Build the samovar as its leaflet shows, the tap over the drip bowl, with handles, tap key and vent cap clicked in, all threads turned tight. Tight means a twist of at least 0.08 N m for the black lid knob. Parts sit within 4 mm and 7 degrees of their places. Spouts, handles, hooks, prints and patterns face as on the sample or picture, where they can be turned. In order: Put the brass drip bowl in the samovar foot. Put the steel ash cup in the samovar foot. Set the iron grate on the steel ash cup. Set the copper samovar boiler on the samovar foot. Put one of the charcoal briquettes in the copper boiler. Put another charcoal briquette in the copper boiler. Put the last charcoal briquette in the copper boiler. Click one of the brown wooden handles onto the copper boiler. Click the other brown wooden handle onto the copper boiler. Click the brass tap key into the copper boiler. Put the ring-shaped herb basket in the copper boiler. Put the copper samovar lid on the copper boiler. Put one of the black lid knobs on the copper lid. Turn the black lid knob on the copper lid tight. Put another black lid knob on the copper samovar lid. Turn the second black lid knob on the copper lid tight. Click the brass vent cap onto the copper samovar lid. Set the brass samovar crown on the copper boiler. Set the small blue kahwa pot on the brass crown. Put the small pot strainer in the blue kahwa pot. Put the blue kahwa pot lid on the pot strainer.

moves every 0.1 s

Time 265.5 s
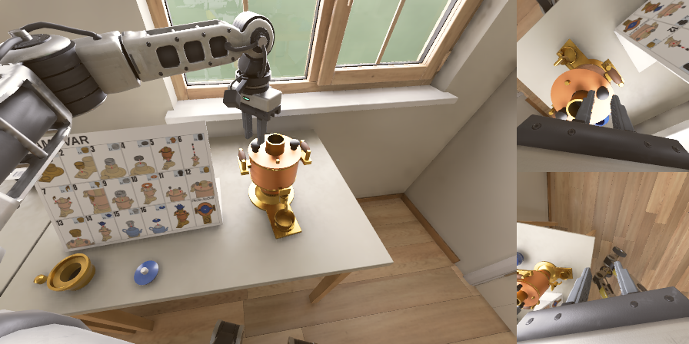C546 R590543284500600500553500415042e614487216 L496573350500600500422500562029e432524317 E511546

L479484490500489500503
L468497484499483500500
L459507479499478500500e456501486
L451514475500475500500
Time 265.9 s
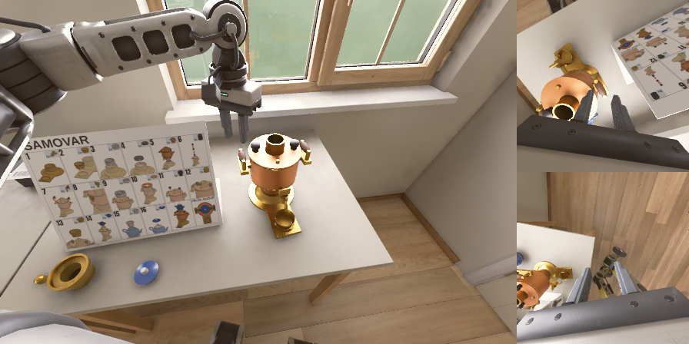C546 R590544284500600500553500415042e614487216 L486570345500600500411501546032e418523313 E511546

L447516473500473500500
L446517472499471500500
L446517473499471500503
L446518473499471500500
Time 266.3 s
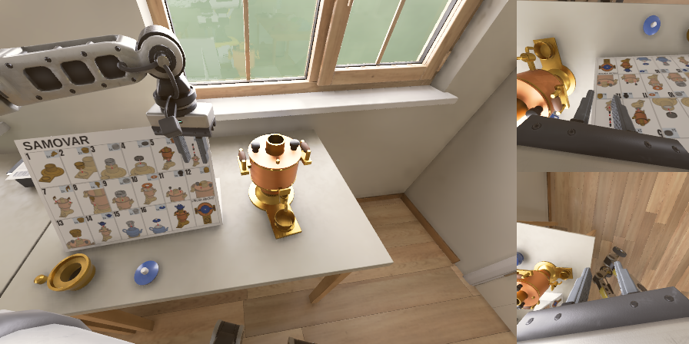C546 R590544284500600500553500415042e614487216 L463577333501600500400501507032e395527299 E511546

L446519473499472501500
L447519472499472501500
L447520473500472500500
L447521473500472500500
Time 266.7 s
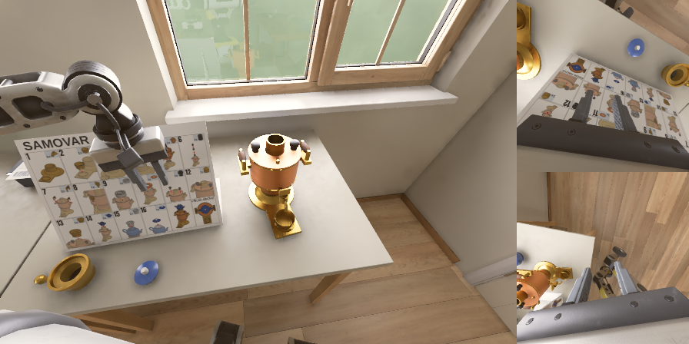C546 R590544284500600500553500415042e614487216 L440585321501600500407501464035e378530277 E511546

L447522473499472500500
L447522473499472501500
L447521473499472501500
L447521473500472500500e495500443
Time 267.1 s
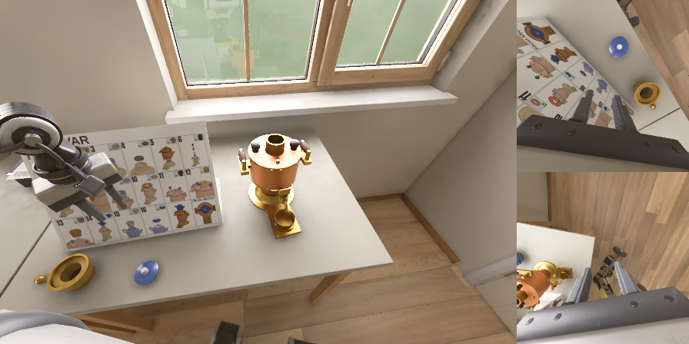C546 R590544284500600500553500415042e614487216 L414595308500600500433500425035e370531251 E511546

L447521474500473500500e499500447
L448521474500473500500e502500452
L447521473500472501500
L448522473500472501500
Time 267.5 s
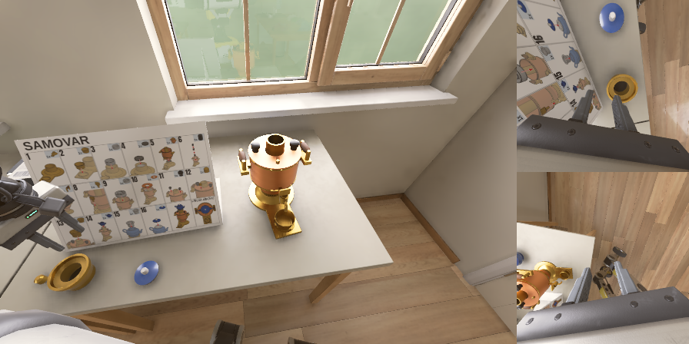C546 R590544284500600500553500415042e614487216 L391605296501600500470500405035e371530230 E511546

L449521474499473500500
L454521477500476500500e505501481
L462522480500480501500e504504487
L474524487500486501500e500505497
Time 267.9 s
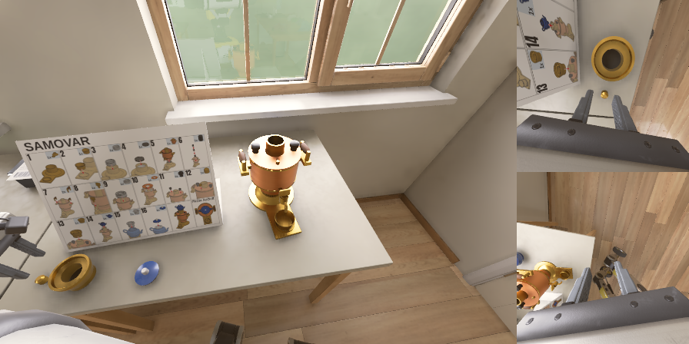C546 R590544284500600500553500415042e614487216 L371615286500600500506500400035e374530221 E511546

L484523492500492500500
L492517497500496500500
L497511498
L499505500
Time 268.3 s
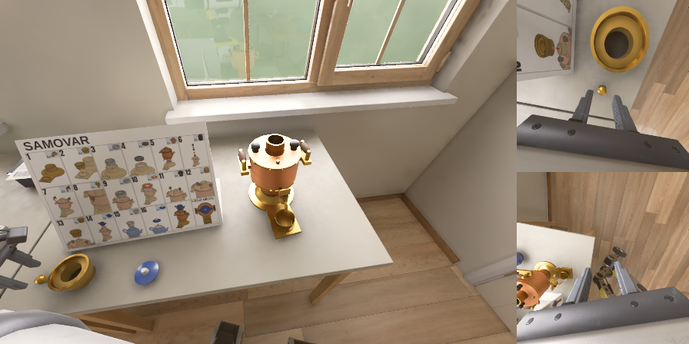C546 R590544284500600500553500415042e614487216 L366622284500600500514500401035e373531222 E511546

L500502500
hold
hold
hold
L500504501
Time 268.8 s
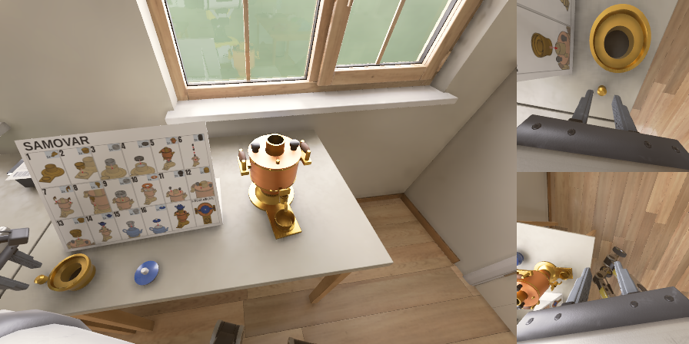C546 R590544284500600500553500415042e614487216 L366623284500600500514500401035e373531222 E511546

L499510502
L499515502
L499516501
L500514500
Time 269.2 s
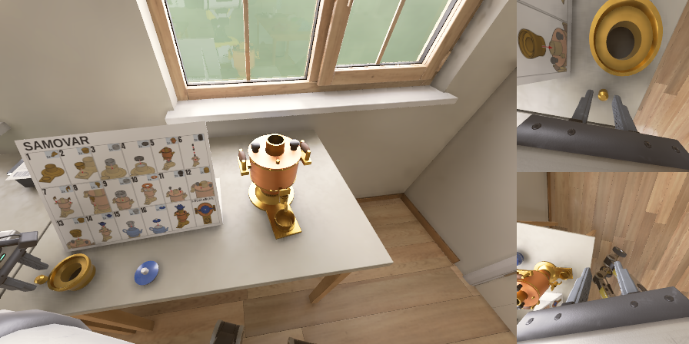C546 R590544284500600500553500415042e614487216 L366628285500600500514499401035e372532226 E511546

L500510499
Le500503500
L500501500
hold
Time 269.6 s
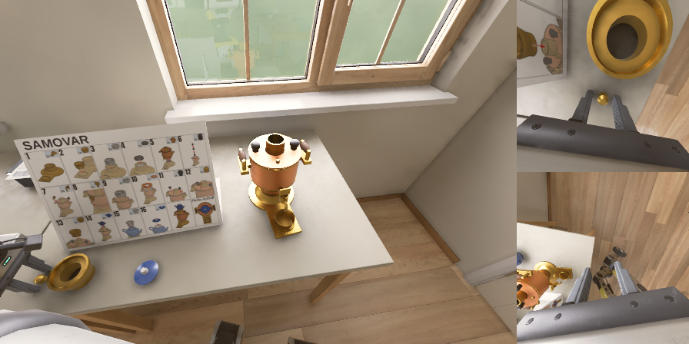C546 R590543284500600500553500415042e614487216 L366631284500600500514499401035e372532227 E511546

hold
L500500500501500500465
hold
hold
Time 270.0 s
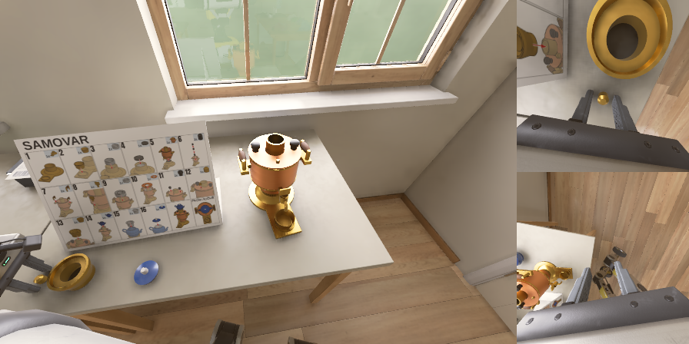C546 R590543284500600500553500415042e614487216 L366631284500600500514500401035e372532227 E511546

hold
hold
hold
hold
hold
